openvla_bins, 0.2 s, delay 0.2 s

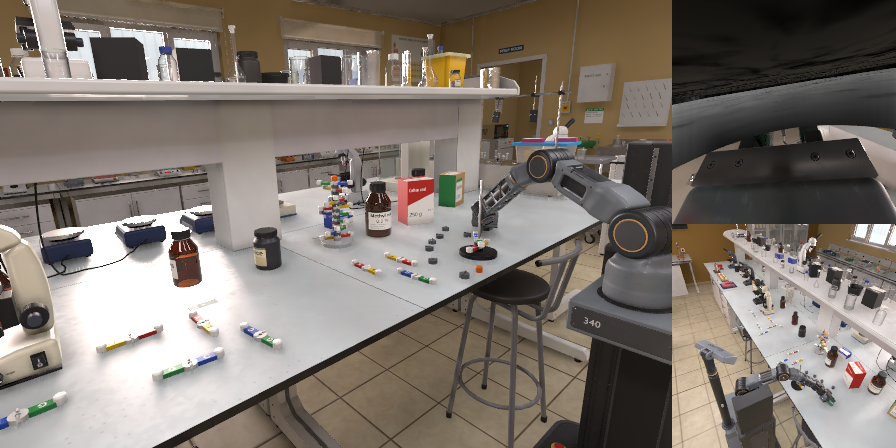R 622 2 1593, 40 26 88, -90 -7 43, 29. Base. Camera 1369, -5 -96 -26

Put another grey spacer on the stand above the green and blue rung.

126 113 121 125 130 130 0 128 128 128
